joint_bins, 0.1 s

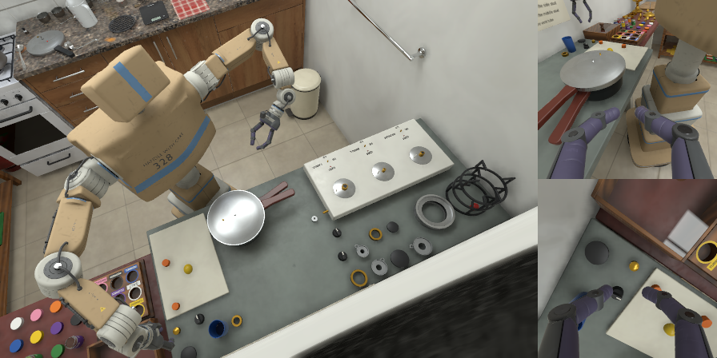R joints 111 45 -133 63 -70 25 -74, 442 -502 947, 0 0 -100, -100 0 0, 37, tips 0 -27 146, 0 27 147. L joints -50 101 30 119 -33 45 132, 264 251 1005, -10 -84 -53, -99 12 0, 18, tips 0 18 146, 0 -17 147. Torso joints 527. Base. Camera 772 -217 1970, -33 33 -88, 81 59 -8

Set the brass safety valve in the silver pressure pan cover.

123 132 130 132 132 123 132 76 128 128 128 128 128 128 128 128 128 128 128 128 128 37 128 128 128 128 128 128 128 128 128 128
